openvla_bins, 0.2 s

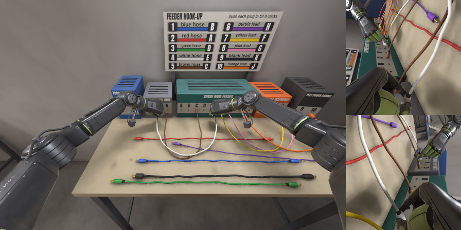R 228 -6 733, -1 21 98, -100 1 -1, 4, tips 14 33 124, 16 58 126, 7 45 63, -11 43 56, -22 42 51. L -86 -4 732, 0 26 97, -100 -1 1, 4, tips 15 -34 124, 16 -60 126, 7 -45 63, -10 -43 56, -22 -41 51. Base. Camera 515, 0 -79 -62

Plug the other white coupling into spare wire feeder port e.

128 128 128 128 128 128 0 128 128 128 128 128 128 128 128 128 128 128 128 128 128 128 128 128 128 128 128 128 0 128 128 128 128 128 128 128 128 128 128 128 128 128 128 128 128 128 128
